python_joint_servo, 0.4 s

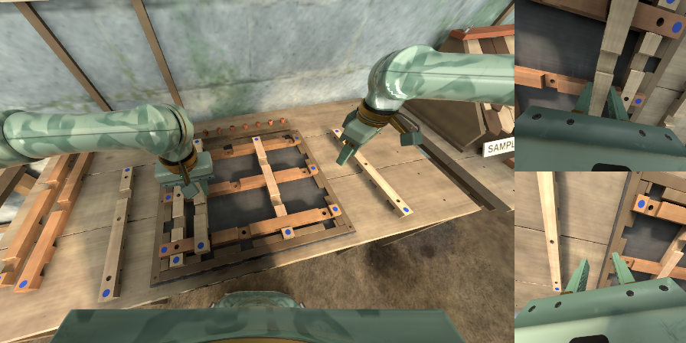R joints 120 51 -112 110 126 -94 46, 487 -243 104, 0 1 -100, -63 77 1, 43. L joints 96 44 -92 126 117 -106 129, 404 155 55, -2 0 -100, -23 97 0, 27. Torso joints 241. Base. Head 0 54. Camera 181 0 454, 59 0 -81, 0 -100 0
right.servo_j([2.095, 0.882, -1.953, 1.926, 2.205, -1.638, 0.798])
right.gripper.move(0.043)
left.servo_j([1.674, 0.763, -1.605, 2.193, 2.047, -1.851, 2.254])
left.gripper.move(0.027)
torso.move(0.241)
base.move(0.000, 0.000, 0.000)
head.move(0.000, 0.943)

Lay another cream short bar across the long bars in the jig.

right.servo_j([2.068, 0.920, -1.971, 1.581, 2.247, -1.678, 0.778])
left.servo_j([1.668, 0.758, -1.612, 2.216, 2.036, -1.841, 2.278])
left.gripper.move(0.000)
base.move(0.000, 0.000, -0.001)
head.move(-0.003, 0.945)
